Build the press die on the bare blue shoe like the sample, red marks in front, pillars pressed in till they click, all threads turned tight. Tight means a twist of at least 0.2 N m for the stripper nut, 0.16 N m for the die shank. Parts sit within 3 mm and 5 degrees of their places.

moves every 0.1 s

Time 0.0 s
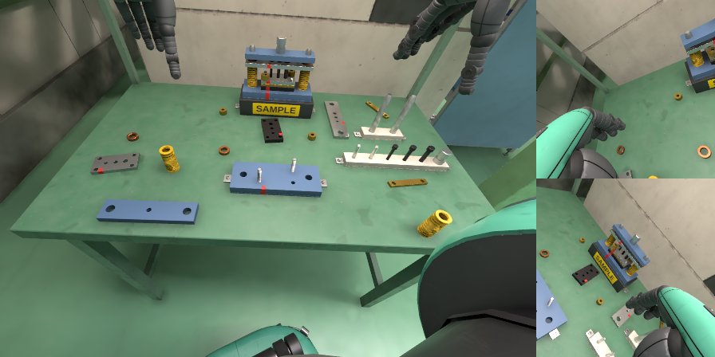C549 R562534335500600500461500592096t515488623i521606624m504606625r487607622l472604602e621541272 L460541352501600501539500408096t515512623i521394624m504394625r487393622l472396602e414517268 E477543

hold
E510501
E535502
E564504
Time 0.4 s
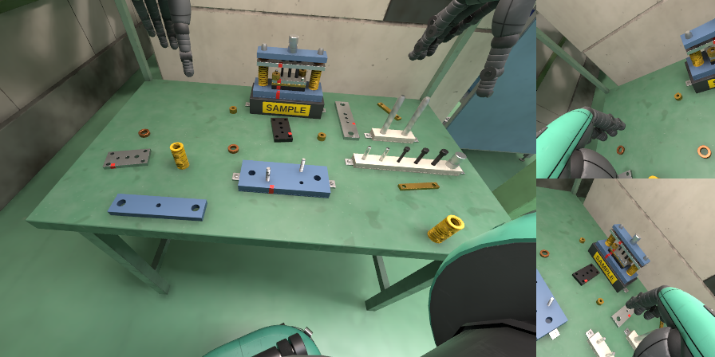C550 R570534330500600500468500595096t515488623i521606624m504606625r487607622l472604602e624541263 L469541355501600501532500405096t515512623i521394624m504394625r487393622l472396602e417517274 E481543

E583506
E580506
E556504
hold
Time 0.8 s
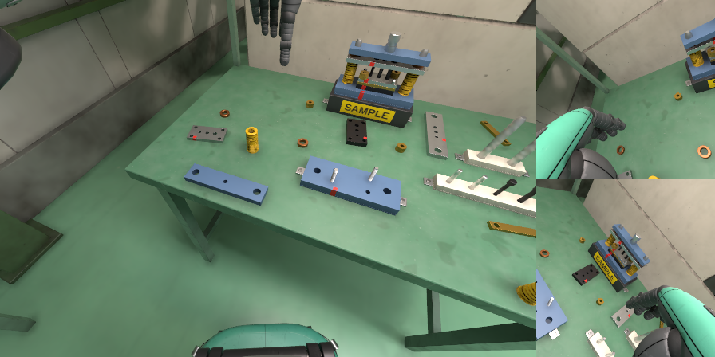C552 R597534304499600500498500600096t515488623i521606624m504606625r487607622l472604602e628540224 L508540358501600500502500400096t515512623i521394624m504394625r487393622l472396602e434516297 E499544

hold
hold
hold
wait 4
R501501501
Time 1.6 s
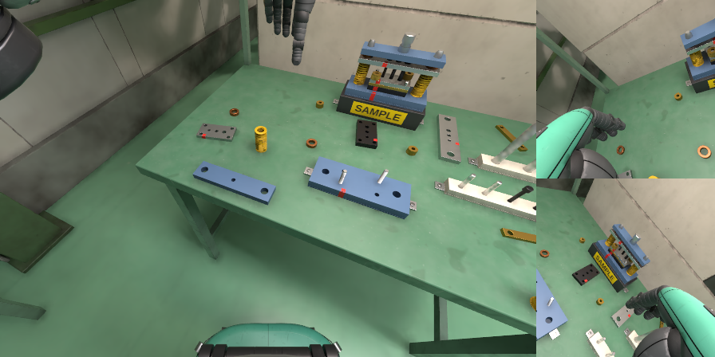C552 R598534302500600500500500600096t515488623i521606624m504606625r487607622l472604602e628540221 L511540358501600500500500400096t515512623i521394624m504394625r487393622l472396602e436516299 E500544

R501502502500501501500
R502503503500502502500e500506501
R502504504500502503500e499507505
R503505506500502503500e499506505
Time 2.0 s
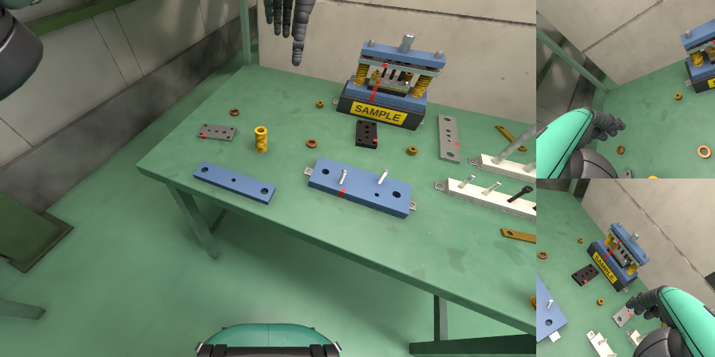C552 R599535304497600500502500600096t515488623i521606624m504606625r487607622l472604602e628542222 L511541358501600500500500400096t515512623i521394624m504394625r487393622l472396602e436516299 E500544

R503506508500502503500e500507503
R502508509500502504500e499509506
R501509510500502504500e499512507
R501509512500502504500e499510507
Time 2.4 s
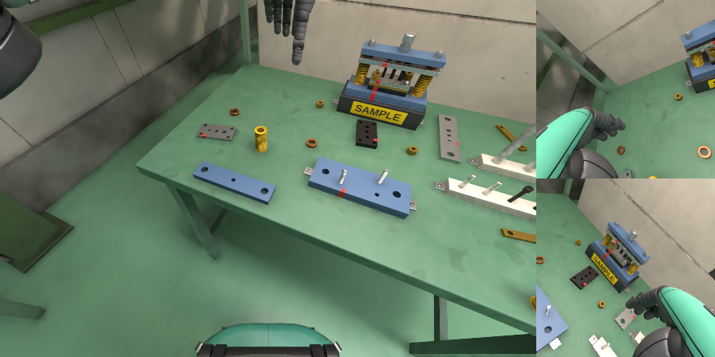C552 R600539308491600500505501600096t515488623i521606624m504606625r487607622l472604602e627545224 L511540358501600500500500400096t515512623i521394624m504394625r487393622l472396602e436516298 E500544

R499511513500502504500e498511510
R497510515500502504500e498511512
R495511517500502504500e497511515
R492512518499501503500e497511517
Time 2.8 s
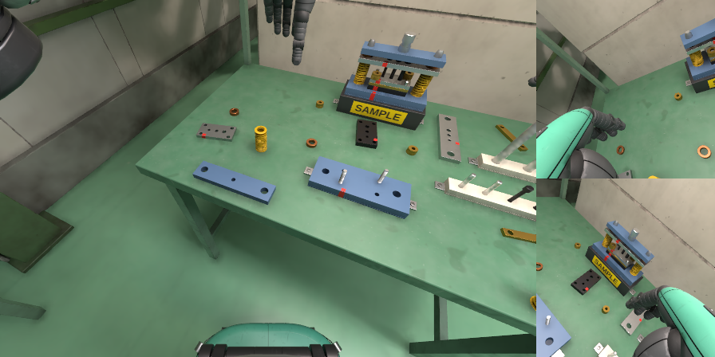C552 R598544315484599499508502600096t515488623i521606624m504606625r487607622l472604602e626550230 L511540358501600500500500400096t515512623i521394624m504394625r487393622l472396602e436516299 E500544

R490510519500500503500e496509518
R487510520500500503500e496508519
R485509521500499502500e496505520
R484508521e495504522
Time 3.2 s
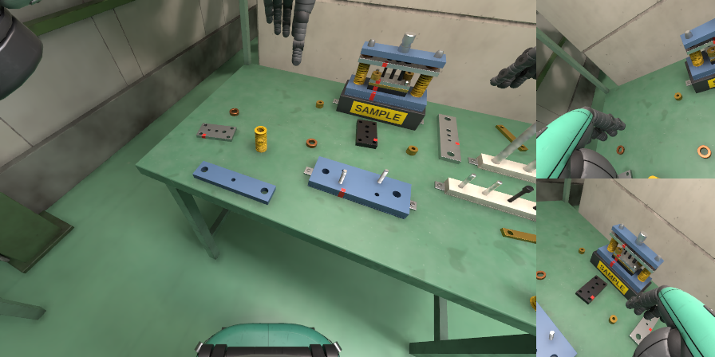C552 R592548324481598498506503600096t515488623i521606624m504606625r487607622l472604602e625552238 L511540358501600500500500400096t515512623i521394624m504394625r487393622l472396602e436516299 E500544

R482506521500499500500e494503524
R481505520500498499500e494501523
R480504520500498497500e495498522
R480503519501498497500e495495521
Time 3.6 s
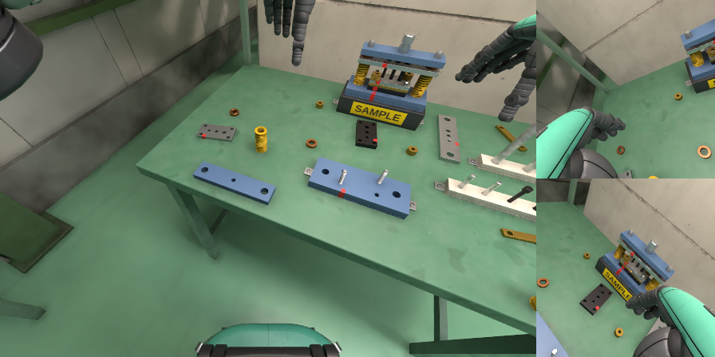C552 R583550333484599497504503600096t515488623i521606624m504606625r487607622l472604602e623552248 L511541358501600500500500400096t515512623i521394624m504394625r487393622l472396602e436516299 E500544

R481502517501498497500e495494519
R483500516501499496500e496491517
R485499514501499495500e496491516
R486499512501499495500e496491514
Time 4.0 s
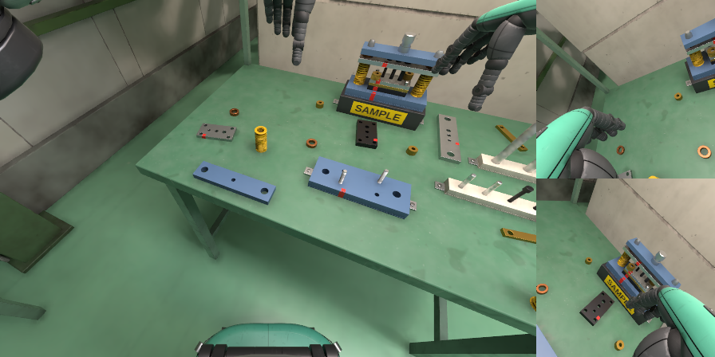C552 R577550339491600498502502600096t515488623i521606624m504606625r487607622l472604602e621549256 L511541358501600500500500400096t515512623i521394624m504394625r487393622l472396602e436516299 E500544

R488499511501499496500e496490513
R490499510501499496500e497491510
R492499508501499496500e497493509
R494498506502500497500e498493506
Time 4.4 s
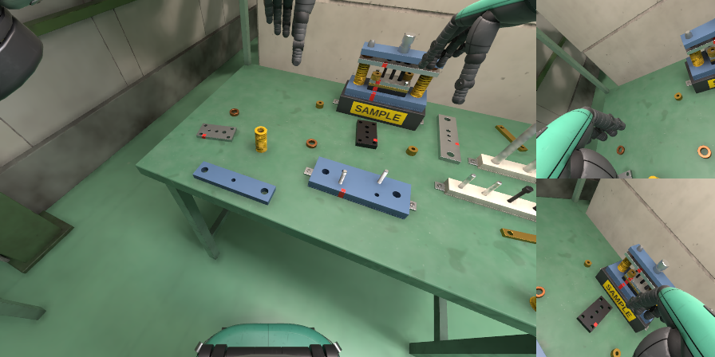C552 R573550343497600499500501600096t515488623i521606624m504606625r487607622l472604602e619545261 L511541358501600500500500400096t515512623i521394624m504394625r487393622l472396602e436516299 E500544

R495498505501500497500e499493505
R497498503
R498499501501500499500
R499500500
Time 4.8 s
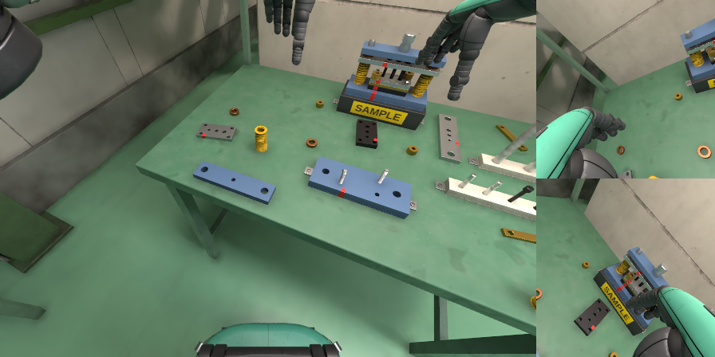C552 R572549345500600500500500600096t515488623i521606624m504606625r487607622l472604602e619543262 L511540358501600500500500400096t515512623i521394624m504394625r487393622l472396602e436516299 E500544

L500499499
hold
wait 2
Ri499500500m500495500r500499500
Ri497500500m500471496r500482501l500495503
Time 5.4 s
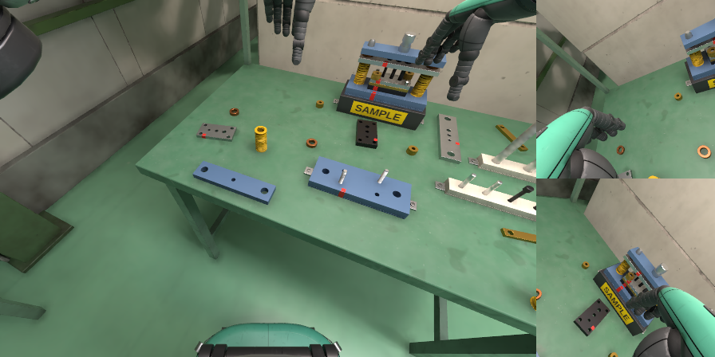C552 R572549345500600500500500600096t515488623i521606624m504602625r487605622l472604602e619543262 L511540358501600500500500400096t515512623i521394624m504394625r487393622l472396602e436516299 E500544

Ri495500500m501447477r501452490l503467506
Rm502448460r502438461l507440489
Ri497500500m502470456r502457450l507443460
Rm501490472l502472455
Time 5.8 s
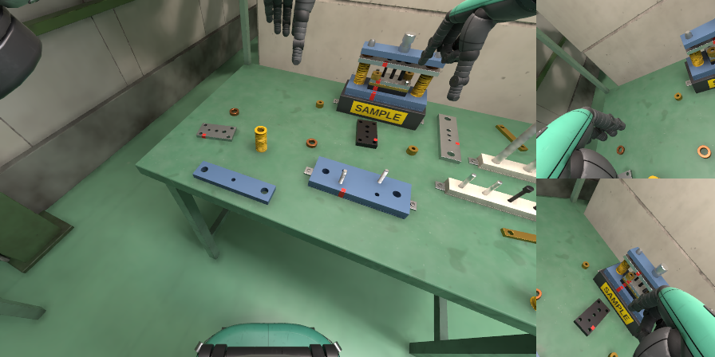C552 R572549345500600500500500600072t515488623i516604624m506546587r489542586l478543591e619543262 L511540358501600500500500400096t515512623i521394624m504394625r487393622l472396602e436516299 E500544

Rm500499489r501498481
Rm500499497l500503491
R500500501t500502501i500494502r500500495l501500496 L499500500
R495506504500496500500t500507501i500488501 L491501498
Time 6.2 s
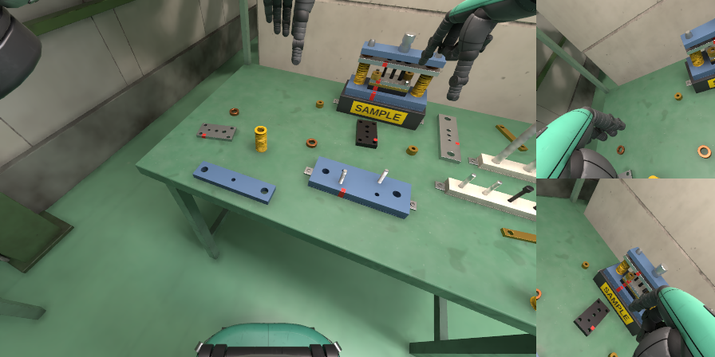C552 R571549345500600500500500600069t515489623i515602625m506543575r490540567l479540561e619543262 L511540358501600500500500400096t515512623i521394624m504394625r487393622l472396602e436516299 E500544

R489515508500490500500t500512501i500486501 L481502497
R480526515499483500500t500514501i500496500 L466503495
R473535521499477500500i500497500 L454504493
R468542524500473500500t500507501i500487500m500500499r500500499l500500499 L445506492
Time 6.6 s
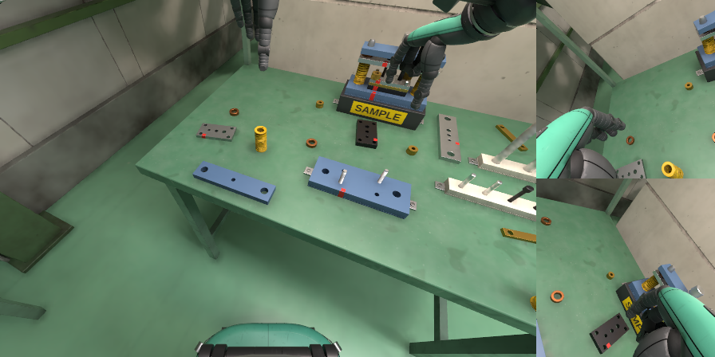C552 R564559351500600499477501597049t515504626i515593626m506543575r490540566l479539560e615548266 L498542356501600501500501400096t515512623i521394624m504394625r487393622l472396602e423518296 E500544

R466545525501471500500t500491498i500499500r501500500 L441507491499500500500
R466546526501471500500t500496499i500502500r501500500 L441506490
R467546526500471500500r500500501 L441505490
R467546526500470500500t500502499m500500501r499500500 L441506491
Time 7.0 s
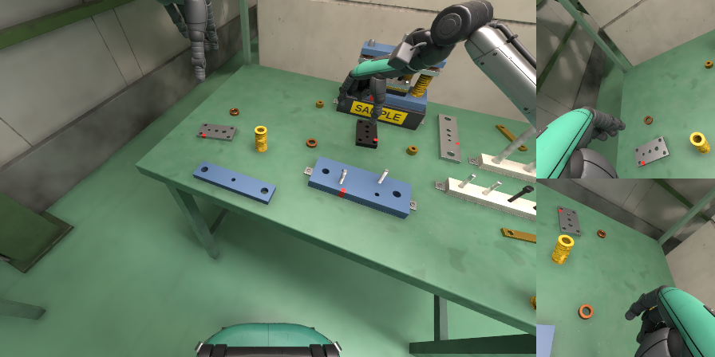C552 R548581363501600499434501575051t515500625i515590626m506543574r490540566l479539559e605557275 L469545352501600501500501400096t515512623i521394624m504394625r487393622l472396602e401523286 E500544

R466546526500470501500t500503500 L441506491
R468543524501472501500t500521500i501479499m500500499r500500498l500500499 L441506491
R471539522501475500500t500502500i500501500m500501500r500501500l501500500 L441506491
R477530517501480500500m501500500r500500501 L445506491499500500500
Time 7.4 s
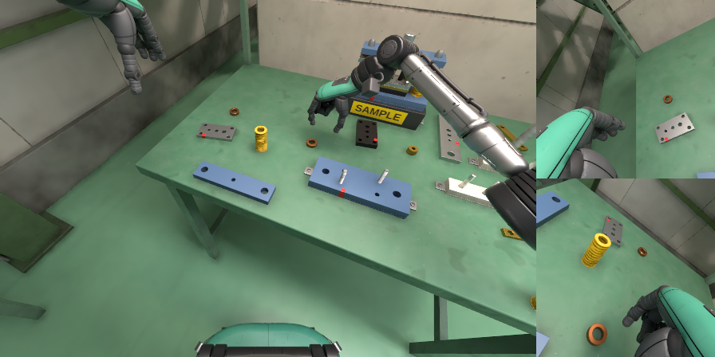C552 R535599373500600499410501544039t515510625i515583626m506544574r490540565l479539559e588561286 L444548348501600501500501400096t515512623i521394624m504394625r487393622l472396602e385527270 E500544

R484521510501486500500m500500501r500500501l500500501 L450505491
R493510505 L462503493
R498502502500498500500 L475502496
L488500498
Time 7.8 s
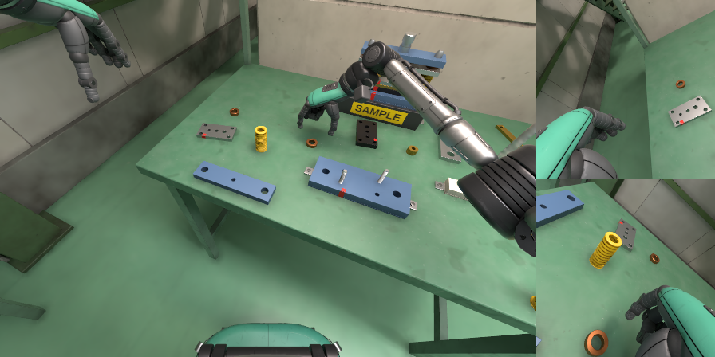C552 R532603375500600499407501536049t515503624i515591626m506544575r490540566l478539560e580560291 L429549345501600500500500400096t515512623i521394624m504394625r487393622l472396602e378529259 E500544

R501500500
L500500500
hold
hold
B500494501
